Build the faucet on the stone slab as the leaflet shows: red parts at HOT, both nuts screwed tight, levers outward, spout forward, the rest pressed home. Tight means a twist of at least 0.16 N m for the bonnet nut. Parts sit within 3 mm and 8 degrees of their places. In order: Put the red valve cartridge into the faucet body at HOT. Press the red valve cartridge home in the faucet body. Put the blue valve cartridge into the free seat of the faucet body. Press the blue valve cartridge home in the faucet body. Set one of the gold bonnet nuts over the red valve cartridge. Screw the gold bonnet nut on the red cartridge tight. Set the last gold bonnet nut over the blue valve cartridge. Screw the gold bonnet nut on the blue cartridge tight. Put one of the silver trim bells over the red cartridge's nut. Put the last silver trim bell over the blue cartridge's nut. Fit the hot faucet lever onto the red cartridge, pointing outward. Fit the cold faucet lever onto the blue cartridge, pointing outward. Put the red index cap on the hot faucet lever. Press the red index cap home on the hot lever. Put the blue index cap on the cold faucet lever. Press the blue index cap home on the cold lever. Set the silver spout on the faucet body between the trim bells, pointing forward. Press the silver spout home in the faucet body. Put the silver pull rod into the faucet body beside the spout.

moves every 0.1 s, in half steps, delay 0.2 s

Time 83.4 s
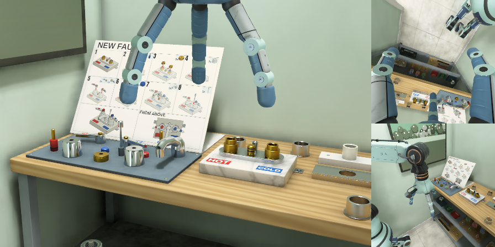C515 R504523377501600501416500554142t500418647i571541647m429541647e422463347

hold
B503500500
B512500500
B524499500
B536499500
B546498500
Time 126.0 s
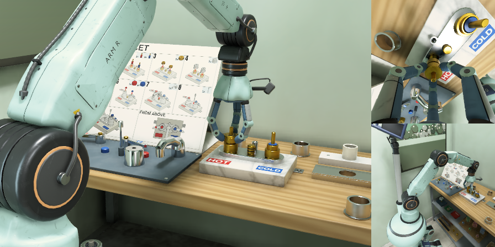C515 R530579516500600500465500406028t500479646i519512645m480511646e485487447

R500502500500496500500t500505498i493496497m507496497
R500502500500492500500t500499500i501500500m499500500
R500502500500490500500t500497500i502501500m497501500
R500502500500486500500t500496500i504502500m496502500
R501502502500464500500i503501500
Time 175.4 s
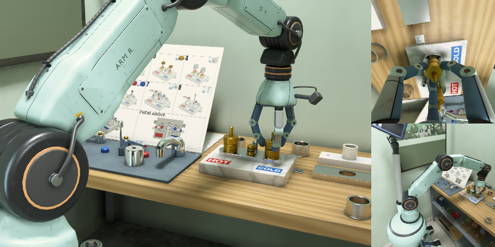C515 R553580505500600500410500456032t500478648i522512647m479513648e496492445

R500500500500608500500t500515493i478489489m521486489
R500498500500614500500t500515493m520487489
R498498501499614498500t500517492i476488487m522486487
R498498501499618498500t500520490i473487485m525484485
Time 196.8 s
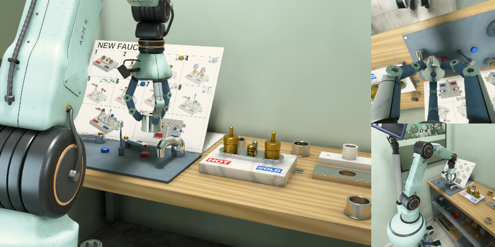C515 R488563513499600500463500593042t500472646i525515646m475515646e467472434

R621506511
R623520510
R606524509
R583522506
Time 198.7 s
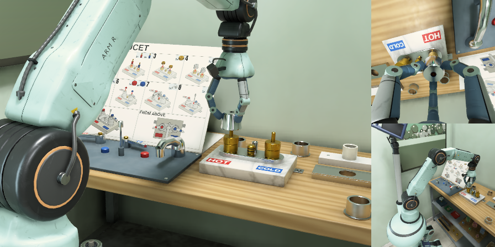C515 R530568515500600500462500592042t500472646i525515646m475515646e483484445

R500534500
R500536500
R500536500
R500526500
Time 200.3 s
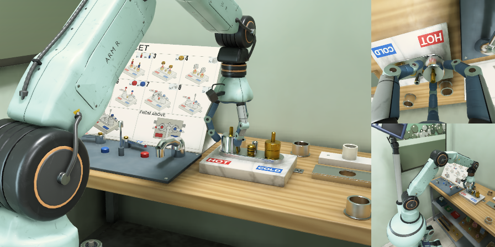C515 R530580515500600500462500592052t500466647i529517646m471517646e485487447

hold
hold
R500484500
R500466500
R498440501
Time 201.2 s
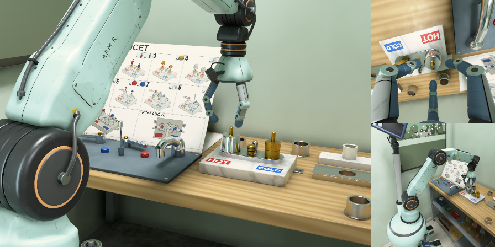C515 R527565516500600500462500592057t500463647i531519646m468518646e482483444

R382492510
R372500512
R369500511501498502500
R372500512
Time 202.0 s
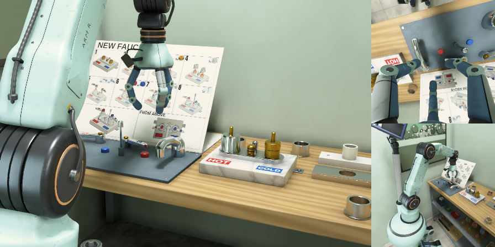C515 R476562521501600500460501592057t500463647i531519646m468518646e463474439

R370536513
R374554512
R379564512499498503500
R398558509
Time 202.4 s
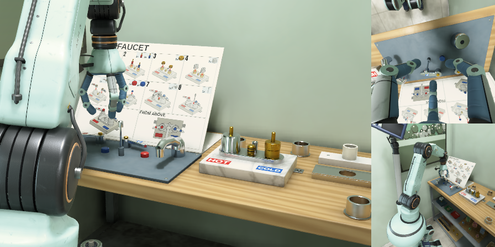C515 R447569523501600500459501591057t500463647i531519646m468518646e455475443

R425544507501498502500
R460524503
R487508501
hold
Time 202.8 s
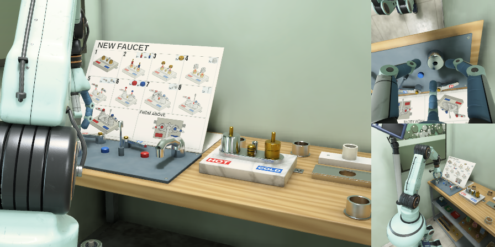C515 R430579525501600500458500591057t500463647i531519646m468518646e449479448

hold
hold
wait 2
R501504502
R502508503
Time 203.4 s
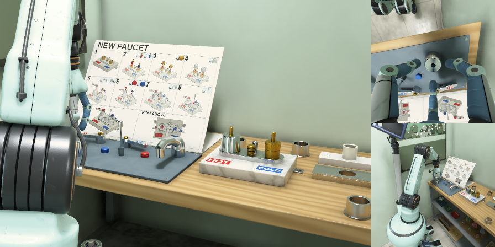C515 R430579525500600500458500591057t500463647i531519646m468518646e449479448

R502524503
R501540502
R500542500
R501532497
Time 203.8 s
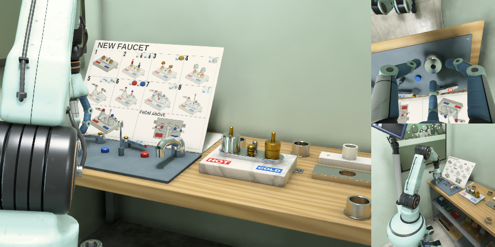C515 R431584526500600500458500591057t500463647i531519646m468518646e449481451

R501516497
R500504500
hold
hold
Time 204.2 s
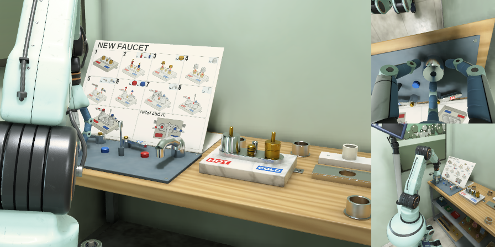C515 R431588525500600500458500591057t500463647i531519646m468518646e449482452

Rt500505500i497497500m504498500
hold
Rt500505500i497498500m504498500
Rt500505500i496498500m504498500
Rt500505500m504498500
Rt500505500i497498500m504498500
Rt500501500i500499500m500499500
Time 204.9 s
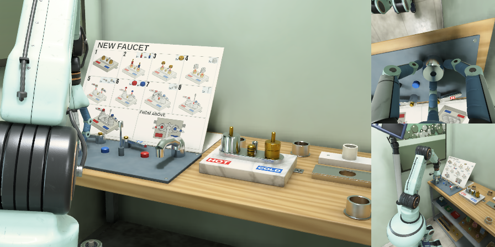C515 R431588525500600500458500591046t500469647i528516646m473516646e449482452

Rt500507497i492495497m508495497
Rt500513495i484490494m515490494
Rt500517493i479488491m520488491
R500498500
R500484500
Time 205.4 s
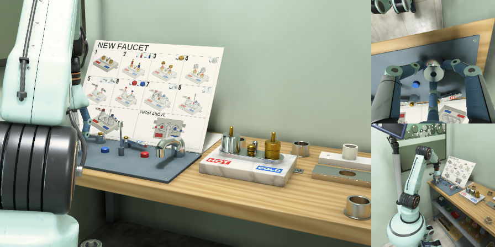C515 R431588525500600500458500591042t500472646i526515646m475515646e449482452

R503466501m520489491
R520440498
R541418494
R574408488
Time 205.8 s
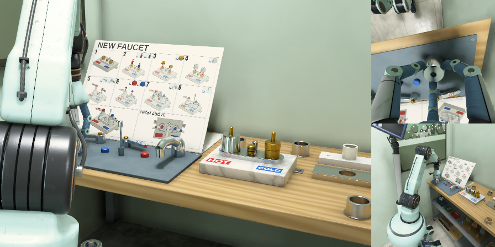C515 R431583525500600500458500591042t500472646i526515646m475514646e450480449

R605408484
R621420481500498500500
R628434480
R629462479499498498500
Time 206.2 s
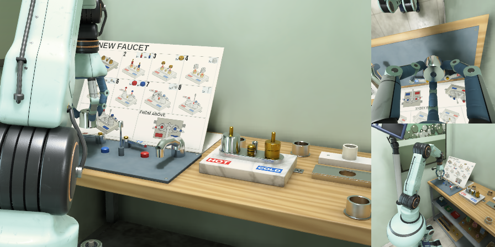C515 R449564523500600500458499591042t500472646i526515646m475515646e457473439

R630486480499498498500
R631500482499498498500
R630502480499498498500
R628504480499496498500
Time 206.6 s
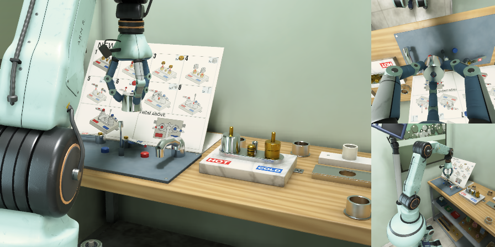C515 R477557518499600500456499590042t500472646i526515646m475515646e464472435

R630508480
R629512481499498498500
R629516481
R630518480500498500500
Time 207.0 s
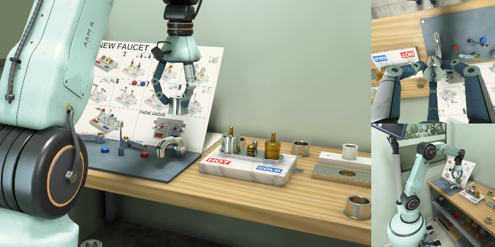C515 R505558513500600500454500589042t500472646i526515646m475515646e472475436

R628518480m520490491
R626516481501498497500
R624514482
R600510484499498498500
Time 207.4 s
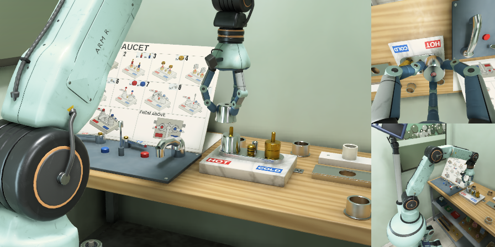C515 R533561509499600500453500588042t500472646i526515646m475515646e485482440

R573508489
R537504496
R513500499
hold
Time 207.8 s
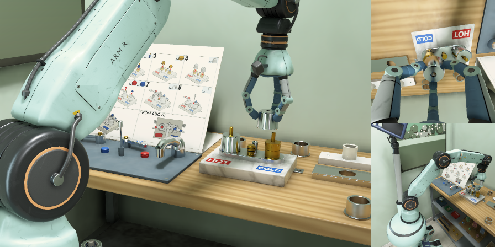C515 R553563505499600499452500588042t500472646i526515646m475515646e494489443

R500500500
hold
hold
hold
R499500498502500499500
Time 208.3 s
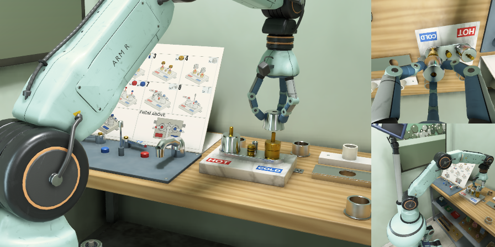C515 R553563505500600500452500588042t500472646i526515646m475515646e494489443

R501504497
R501514497
R500526500
R500532500
R500534500
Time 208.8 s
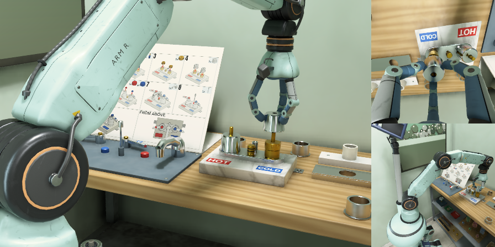C515 R553565505500600500452500588042t500472646i526515646m475515646e494489443

R500536500
R500536500
R500536500
R498534501t500515495m521490491
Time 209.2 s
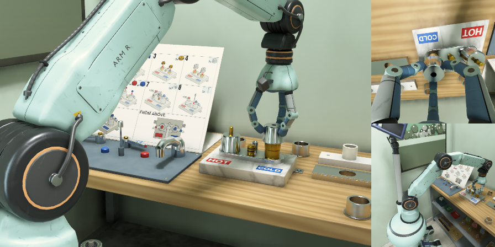C515 R553573505500600500452500588042t500472646i526515646m475515646e495490444

R498526501
R500518500
hold
hold
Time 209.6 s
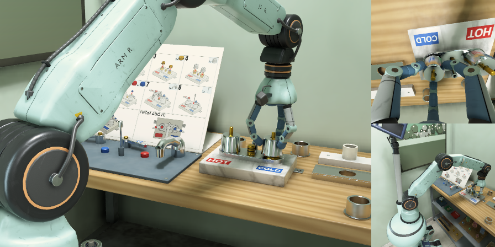C515 R553580505500600500452500588042t500472646i526515646m475515646e496492445

hold
R500502500t500511496i484491494m516492494
Rt500504499i494497498m506497498
Rt500499500i501500500m499501500
Rt500497500i503501500m497502500
Rt500495500i504502500m496502500
Rt500492500i505503500m494503500
Rt500494500m496502500
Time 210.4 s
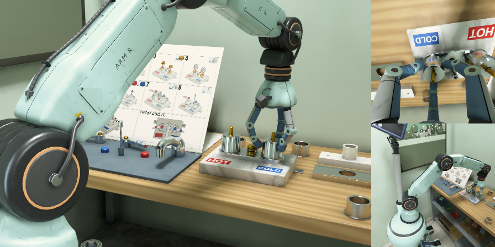C515 R553580505500600500452500588047t500470647i529516646m473517646e496492445

Ri501501500m497501500
hold
hold
R500486500
R500468500
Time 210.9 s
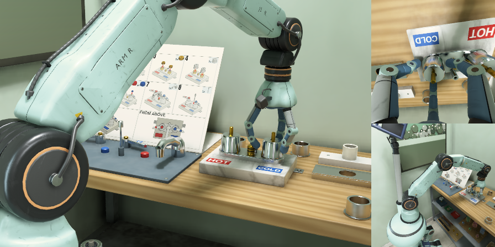C515 R553580505500600500452500588057t500463647i532518646m469519646e496492445

R500444500
R496428500
R479432508500508500500
R455448518500516500500
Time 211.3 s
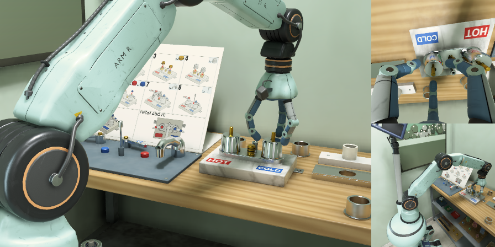C515 R553571505501600500452500588057t500463647i532518646m468519646e494489443

R425470531500526500500
R403490540500536500500
R391500544500540500500
R387502544498542501500
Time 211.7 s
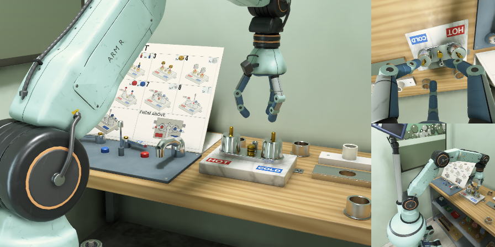C515 R541562510501600501465500594057t500463647i532518646m468519646e486484443

R383500547499544503500
R383500547501542502500
R387502544500542500500
R387506544500542500500
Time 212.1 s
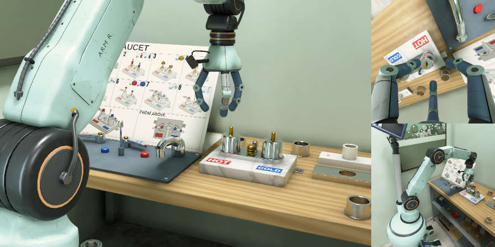C515 R516562520500600500496500600057t500463647i532518646m468519646e476481445

R385514545501542502500
R383524547501542502500
R386534547501542502500
R388542546503542501500
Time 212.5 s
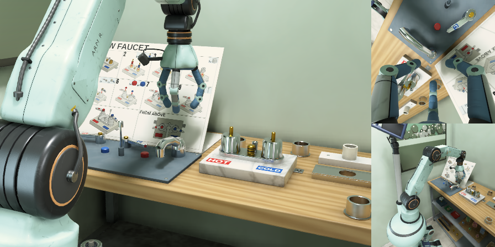C515 R492564530501600500527500596057t500463647i532518646m468519646e468482449

R388548546502542499500
R388550546500542500500
R388546546501542502500
R395536542501540502500
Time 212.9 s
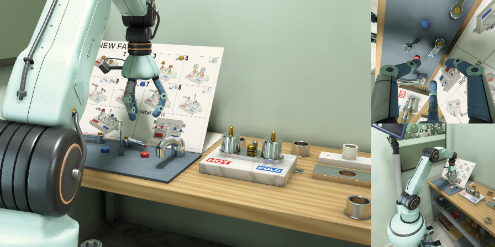C515 R467574540501600500556499583057t500463647i532518646m468519646e460488458

R413526534501532502500
R438516525503524501500
R469508514503514501500
R489502504
